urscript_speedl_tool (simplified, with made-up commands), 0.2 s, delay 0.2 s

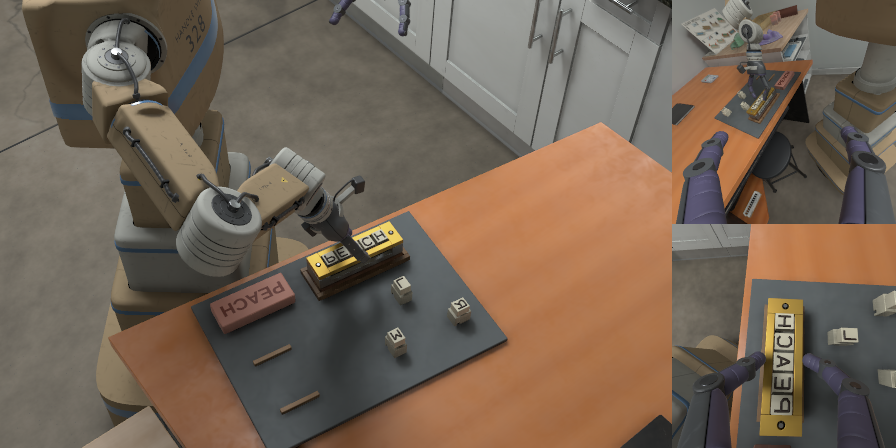R 7 1305 1020, 40 89 21, 48 -1 -88, 43, tips 0 -29 146, 0 30 147. L 39 1108 1377, -33 54 -77, -83 23 51, 126, tips 0 75 146, 0 -74 147. Base. Camera 2137, -1 78 63, 100 2 0

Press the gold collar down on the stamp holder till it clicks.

right: speedl(in_tool([-0.012, 0.005, 0.024, 0.00, 0.00, 0.00]), a=5)
right: rq_move(202)
right: set_thumb([0.000, 0.015, -0.006])
right: set_index([0.000, -0.021, -0.006])
left: speedl(in_tool([0.000, 0.000, 0.000, 0.00, 0.00, 0.00]), a=5)
left: rq_move(0)
left: set_thumb([0.000, 0.000, 0.000])
left: set_index([0.000, 0.000, 0.000])
set_base([0.000, 0.000, 0.00])
